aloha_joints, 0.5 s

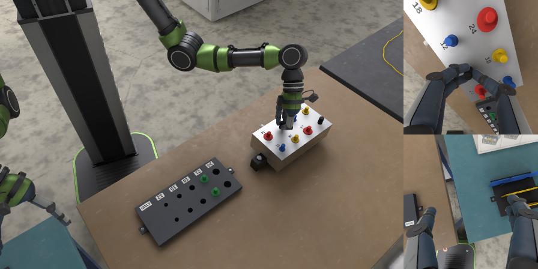R joints -1 16 105 40 -95 84, 645 -137 204, 53 2 -85, 14 -99 6, 126, tips 0 -75 146, 12 74 147, -12 74 147. L joints 51 27 80 35 -89 119, 490 625 121, -2 0 -100, 97 -26 -2, 2, tips 0 9 144, 12 -10 146, -12 -10 146. Torso joints 676. Base. Camera 1017 153 896, -58 20 -79, 33 94 0
[0.888, 0.474, 1.397, 0.614, -1.554, 2.082, 0.02, 0.000, 0.009, 0.144, 0.012, -0.010, 0.146, -0.012, -0.010, 0.146, -0.021, 0.288, 1.841, 0.702, -1.652, 1.466, 1.00, 0.000, -0.075, 0.146, 0.012, 0.074, 0.147, -0.012, 0.074, 0.147, 0.676, 0.000, 0.000, 0.000]

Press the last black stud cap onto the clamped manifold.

[0.889, 0.470, 1.367, 0.614, -1.527, 2.061, 0.00, 0.000, -0.012, 0.133, 0.012, 0.007, 0.138, -0.012, 0.006, 0.139, -0.023, 0.289, 1.839, 0.700, -1.651, 1.467, 1.00, 0.000, -0.075, 0.146, 0.012, 0.074, 0.147, -0.012, 0.074, 0.147, 0.676, 0.000, 0.000, 0.000]
